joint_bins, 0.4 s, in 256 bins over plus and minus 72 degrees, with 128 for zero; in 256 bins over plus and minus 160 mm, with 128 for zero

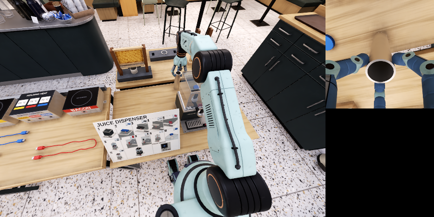R joints 3 53 47 0 71 -48, 654 -41 166, 0 -1 -100, 71 71 0, 41, tips 0 -27 147, 26 15 147, -25 14 147. Torso joints 247. Base. Camera 40 197 739, 50 -10 -86, -19 -98 0

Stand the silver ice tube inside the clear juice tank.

128 128 128 128 128 128 41 128 140 123 115 120 120 141 120 120 128 128 128 128
